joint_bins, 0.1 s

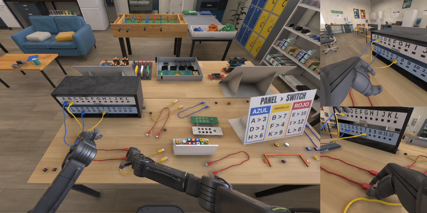R joints 22 -1 -74 69 -14 -39 96, 394 188 15, -3 52 -85, 100 6 0, 4, tips 13 25 105, 14 47 107, 5 37 62, -8 34 55, -18 33 50. L joints -16 32 -7 124 -13 -68 111, 451 319 172, 60 -23 -77, -35 -94 0, 18, tips 12 -18 105, 12 -61 105, 6 -36 63, -8 -34 56, -18 -33 50. Torso joints 923. Base. Head 0 48. Camera 131 2 742, 67 0 -75, 0 -100 0

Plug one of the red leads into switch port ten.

128 128 128 128 128 128 128 0 128 131 127 128 127 127 128 128 128 128 128 127 129 128 128 128 128 128 128 128 128 128 57 128 128 128 128 128 128 128 128 128 128 128 128 128 128 128 128 128 128 128 128 128
